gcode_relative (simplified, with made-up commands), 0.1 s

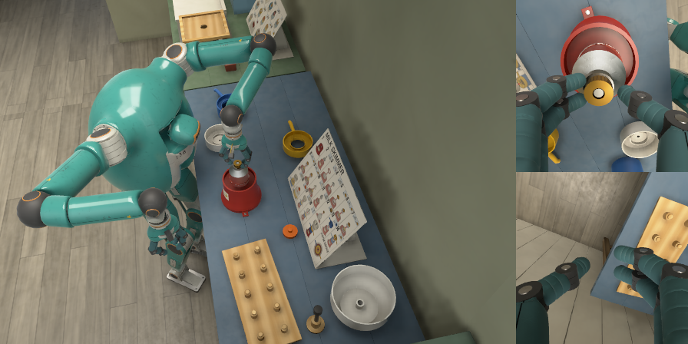R 331 -417 322, -1 1 -100, 50 87 0, 24, tips 0 -21 145, 12 20 146, -12 20 146. L 331 29 215, 0 0 -100, -97 -24 1, 32, tips 0 25 146, 12 -24 147, -12 -24 147. Base. Camera 862 -899 1470, -27 57 -78, 92 39 -4

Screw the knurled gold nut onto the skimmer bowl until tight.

T1 G91 G1 X0.0 Y0.0 Z0.0 A0.0 B0.0 C0.0 S24.1
T2 G91 G1 X0.3 Y-0.2 Z0.2 A0.0 B0.0 C11.5 S31.6
